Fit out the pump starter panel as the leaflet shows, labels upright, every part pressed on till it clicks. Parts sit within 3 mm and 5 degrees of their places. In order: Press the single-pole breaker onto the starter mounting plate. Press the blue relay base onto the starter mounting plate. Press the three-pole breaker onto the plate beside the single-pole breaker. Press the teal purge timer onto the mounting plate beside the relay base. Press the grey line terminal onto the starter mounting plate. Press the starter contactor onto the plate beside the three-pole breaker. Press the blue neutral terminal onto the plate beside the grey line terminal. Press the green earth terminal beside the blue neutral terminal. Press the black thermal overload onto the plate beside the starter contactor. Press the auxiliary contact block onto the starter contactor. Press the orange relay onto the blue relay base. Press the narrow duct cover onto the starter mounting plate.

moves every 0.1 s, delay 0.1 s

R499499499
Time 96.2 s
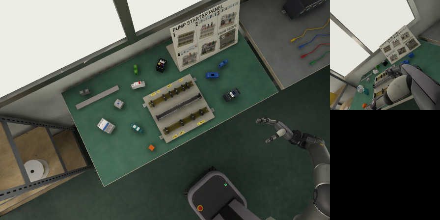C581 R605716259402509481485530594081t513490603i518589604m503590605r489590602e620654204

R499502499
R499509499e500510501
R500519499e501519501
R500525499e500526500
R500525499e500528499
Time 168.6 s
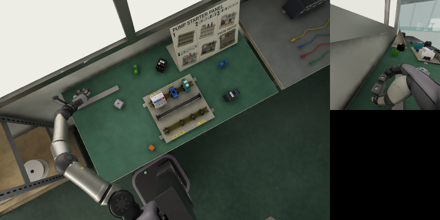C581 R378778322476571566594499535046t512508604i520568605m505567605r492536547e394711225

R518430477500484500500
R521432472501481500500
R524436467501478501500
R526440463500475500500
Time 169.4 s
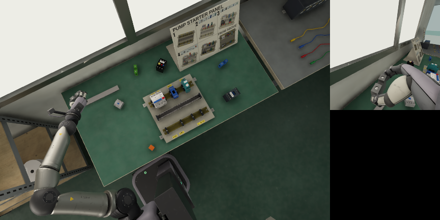C581 R389739303449571549569499573046t512508604i520568605m505567605r492536547e400672199

R531455452500466500500e565449475
R531458450500464500500e563459475
R532460449500463500500e552471474
R531463448499463500500e535483475
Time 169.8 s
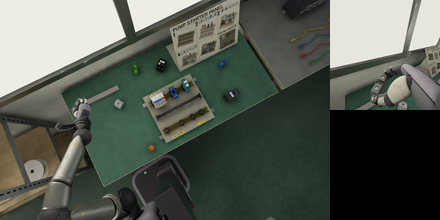C581 R398724288435571528538499593046t512508604i520568605m505567605r492536547e418656189

R531466447499462500500e519492479
R529469448498463500500e512496485
R527472451499465499500e516495490
R525476456499469499500
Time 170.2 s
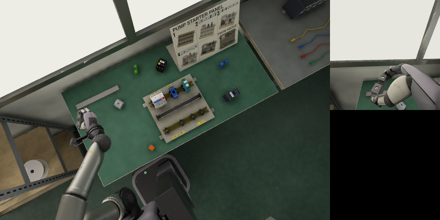C581 R407713271429570500498498600046t512508604i520568605m505567605r492536547e427652182

R522480463499474499500
R518484470499478499500
R513487478500483499500
R509491485500488499500
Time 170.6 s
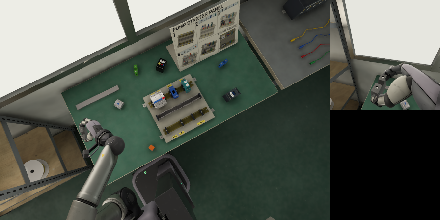C581 R415706257433570478468499595046t512508604i520568605m505567605r492536547e434650179

R505495491500493500500
hold
R501498497
hold
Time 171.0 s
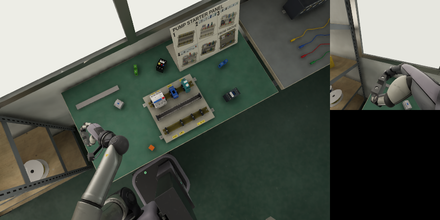C581 R417704253436571471458499591046t512508604i520568605m505567605r492536547e438649179

hold
hold
hold
hold
R499500499
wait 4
B499500498
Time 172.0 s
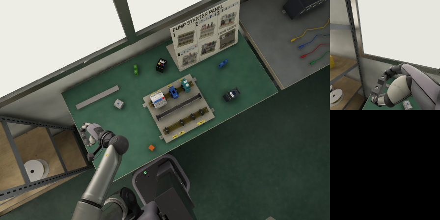C581 R417704253436571470458499591046t512508604i520568605m505567605r492536547e437649179

B497499492
R500499499 B495498485
B493497479
B491497473
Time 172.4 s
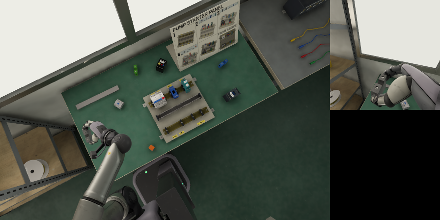C581 R420704257435571472461499592046t512508604i520568605m505567605r492536547e439649181

B488497466
B486496460
B484495454
B482494449
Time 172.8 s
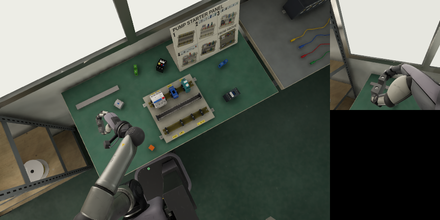C581 R435704267432571480470499596046t512508604i520568605m505567605r492536547e444649190

B480494443
B479494438
B477494434
B475493430
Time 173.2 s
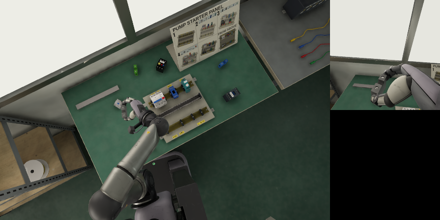C581 R460704282430571492487499599046t512508604i520568605m505567605r492536547e455649203

B474493426
B473493423
B472493420
B471492418
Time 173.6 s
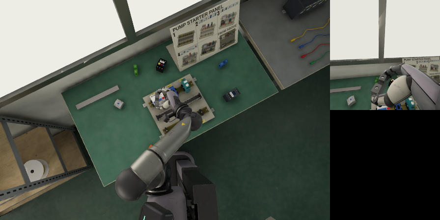C581 R496704293430571507510499600046t512508604i520568605m505567605r492536547e473649217

B471492416
B470492415
B470492414
B470492414
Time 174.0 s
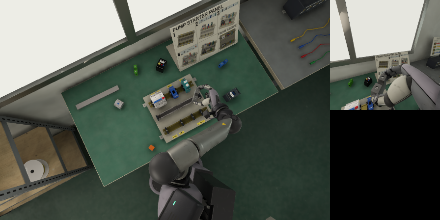C581 R538704296434571525534499594046t512508604i520568605m505567605r492536547e497649228

B470493414
B470493415
B470492416
B471492418
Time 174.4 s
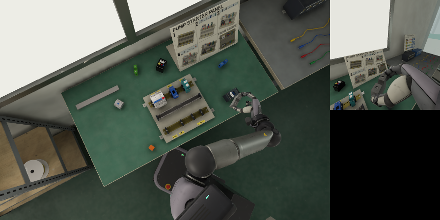C581 R580704288442571541557499582046t512508604i520568605m505567605r492536547e523649233

B472492420
B473493423
B475493426
B476494430
